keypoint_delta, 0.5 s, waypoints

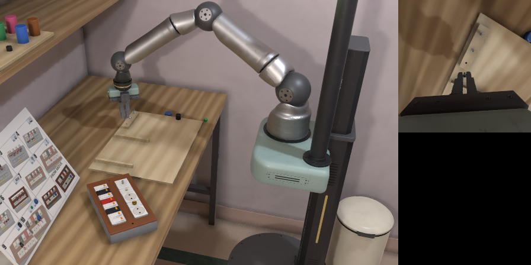R -267 920 1588, 0 100 1, 96 0 29, 8. Base. Camera 996, 1 53 85, 100 -2 0

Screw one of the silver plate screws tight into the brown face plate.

R498485318508499500492499499
